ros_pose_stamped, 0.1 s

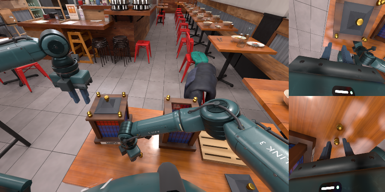R 340 117 34, 0 0 -100, -74 -67 0, 36. L 398 307 318, 0 0 -100, 7 -100 0, 32. Base. Camera 112 14 634, 74 13 -66, 17 -99 0
right_pose: {position: {x: 0.3404, y: 0.1172, z: 0.0337}, orientation: {x: 0.915, y: -0.404, z: 0.002, w: 0.002}}
right_gripper: {position: 0.0360}
left_pose: {position: {x: 0.3980, y: 0.3071, z: 0.3182}, orientation: {x: 0.999, y: 0.035, z: -0.002, w: 0.001}}
left_gripper: {position: 0.0318}
base: {forward: 0.0000, left: 0.0000, turn_left: 0.000}

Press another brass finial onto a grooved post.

right_pose: {position: {x: 0.3403, y: 0.1172, z: 0.0187}, orientation: {x: 0.915, y: -0.403, z: 0.002, w: 0.001}}
left_pose: {position: {x: 0.3981, y: 0.3071, z: 0.3182}, orientation: {x: 0.999, y: 0.035, z: -0.002, w: 0.001}}
base: {forward: -0.0001, left: -0.0002, turn_left: 0.000}
